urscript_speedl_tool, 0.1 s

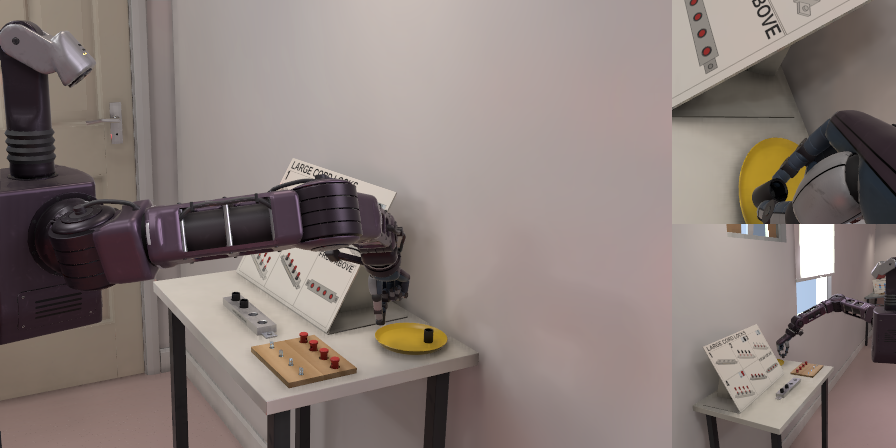R 93 512 1320, 1 100 0, 32 0 95, 6, tips 13 26 105, 13 52 106, 6 37 57, -9 34 52, -18 33 47. Base. Camera 583, 1 25 97, 100 -2 0

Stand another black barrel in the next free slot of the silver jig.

speedl(in_tool([0.232, -0.046, -0.002, 0.00, -0.03, 0.63]), a=5)
rq_move(255)
set_thumb([0.000, 0.000, 0.000])
set_index([0.000, 0.000, 0.000])
set_middle([0.000, 0.000, 0.000])
set_ring([0.000, 0.000, 0.000])
set_little([0.000, 0.000, 0.000])
set_base([0.000, 0.000, 0.00])
